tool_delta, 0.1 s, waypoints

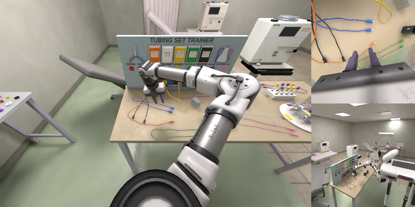R 22 476 495, 29 96 4, 95 -28 -12, 32. Base. Head 0 45. Camera 625, 0 71 71, 100 0 0

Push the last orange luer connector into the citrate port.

R477516526484514555500 B500500500 E501500
